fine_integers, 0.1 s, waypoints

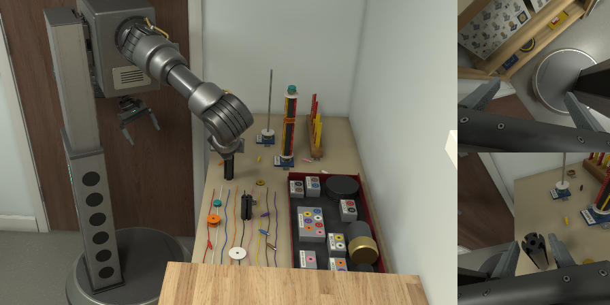R 343 -252 901, 38 72 -57, 88 -47 0, 50. L 134 105 807, 30 -34 -89, -95 -18 -25, 110. Base. Camera -273 -1612 1814, 35 77 -53, 91 -41 1
34266,-25154,90129,-20825,-12506,-10818,5042,13370,10536,80727,22548,-19690,7188,11000,0,0,0

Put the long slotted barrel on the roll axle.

34274,-25179,90149,-20881,-12449,-10845,2742,13425,10561,80744,22553,-19684,7187,11000,4,0,-3
